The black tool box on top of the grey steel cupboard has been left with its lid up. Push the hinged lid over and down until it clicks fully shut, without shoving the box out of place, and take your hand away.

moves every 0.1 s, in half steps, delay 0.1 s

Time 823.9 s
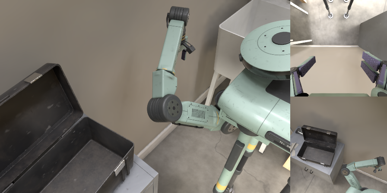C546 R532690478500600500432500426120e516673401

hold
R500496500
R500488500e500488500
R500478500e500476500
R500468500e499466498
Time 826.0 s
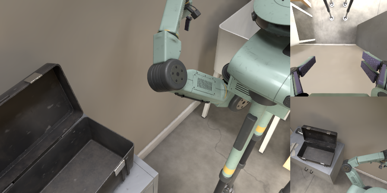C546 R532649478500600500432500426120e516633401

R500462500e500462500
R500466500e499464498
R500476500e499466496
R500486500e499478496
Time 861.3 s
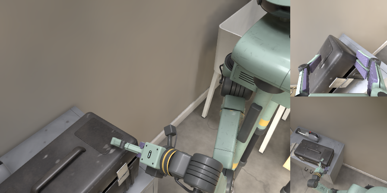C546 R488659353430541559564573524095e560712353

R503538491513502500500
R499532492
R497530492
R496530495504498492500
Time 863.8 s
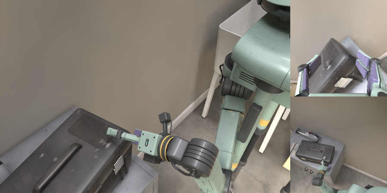C546 R485654362425538554561572534098e560713353

hold
R500500500
R500500500500500500522
R510484499
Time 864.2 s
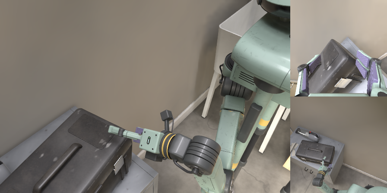C546 R485654362425538554561572534098e560713353

R522462497
R536444494e494458483
R544434492e494450481
R551428494e494444481
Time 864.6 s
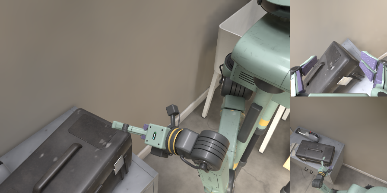C546 R491645361425538554561572534120e560705349

R554424493e494438481
R553432493e495444485
R548442493e496450489
R532462496e494466494
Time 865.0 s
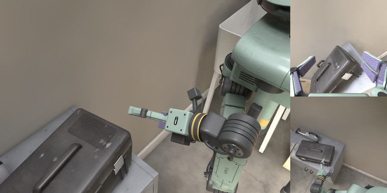C546 R503629360425538554561571534120e559692346

hold
hold
hold
hold
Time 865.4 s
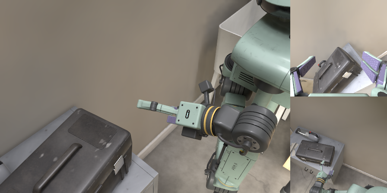C546 R505626359425538554561571534120e558691346

hold
hold
hold
hold
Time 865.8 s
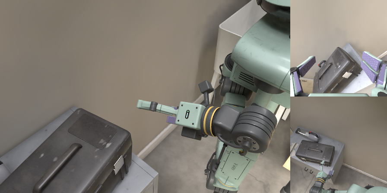C546 R505626359425538554561572534120e558691346

hold
hold
hold
hold
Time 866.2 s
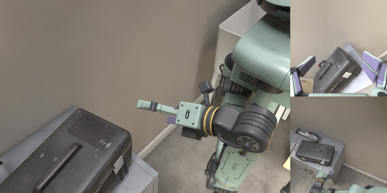C546 R505626359425538554561572534120e559691346

done
